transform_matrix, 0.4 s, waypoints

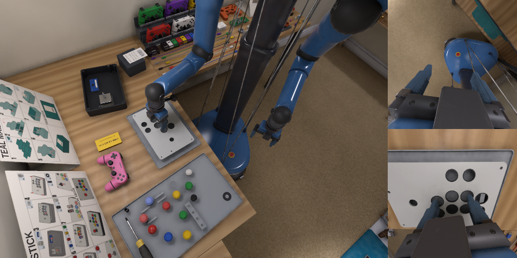R 369 -268 840, 0 0 -100, -31 -95 0, 67. L 180 216 793, 0 0 -100, 0 -100 0, 94. Base. Camera 785 50 1734, -46 -15 -88, -45 89 8
right matrix: 0.949 -0.315 0.004 0.369 -0.315 -0.949 -0.003 -0.268 0.004 0.001 -1.000 0.840; gripper: 0.067
left matrix: 1.000 0.000 0.000 0.180 0.000 -1.000 0.000 0.216 0.000 0.000 -1.000 0.793; gripper: 0.094
base: 0.000 0.000 0.000

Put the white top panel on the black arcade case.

right matrix: 0.949 -0.315 0.005 0.370 -0.315 -0.949 -0.002 -0.267 0.005 0.000 -1.000 0.816
left matrix: 1.000 0.000 0.000 0.180 0.000 -1.000 0.000 0.216 0.000 0.000 -1.000 0.792
